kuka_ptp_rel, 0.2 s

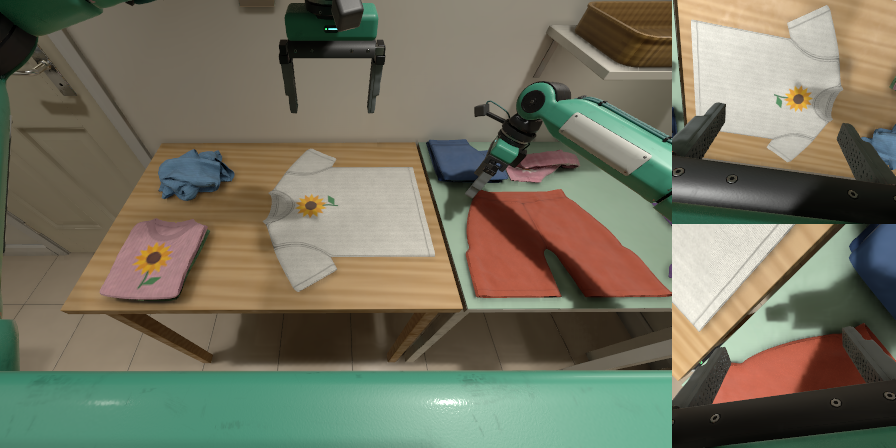R joints 71 54 -70 85 94 -89 -29, 632 -356 114, -7 26 -96, 83 -52 -20, 110. L joints 112 18 -88 92 -68 98 -104, 538 3 374, 0 0 -100, 0 100 0, 110. Torso joints 579. Base. Head 0 53. Camera 130 -2 602, 60 0 -80, 0 -100 0

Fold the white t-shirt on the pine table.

R: PTP_REL {A1 5.74, A2 -6.18, A3 -5.84, A4 -3.40, A5 -1.38, A6 -0.75, A7 -4.15}
L: PTP_REL {A1 0.05, A2 -0.05, A3 0.02, A4 -0.07, A5 0.04, A6 0.05, A7 -0.01}
